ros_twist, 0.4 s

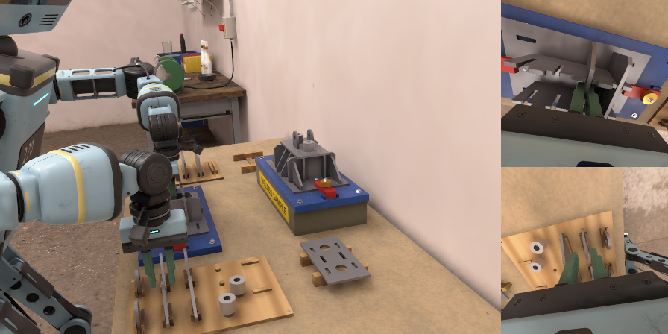R 382 -432 94, 0 0 -100, -100 1 0, 23. L 429 -21 69, -1 0 -100, -1 -100 0, 6. Base. Camera 411 -1134 536, 20 92 -33, 97 -24 -7

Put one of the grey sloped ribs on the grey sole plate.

right_twist: {linear: {x: 0.000, y: 0.000, z: 0.000}, angular: {x: 0.00, y: 0.00, z: 0.00}}
right_gripper: {position: 0.023}
left_twist: {linear: {x: 0.000, y: 0.000, z: -0.003}, angular: {x: 0.00, y: 0.00, z: 0.00}}
left_gripper: {position: 0.020}
cmd_vel: {linear: {x: 0.000, y: 0.000}, angular: {z: 0.000}}
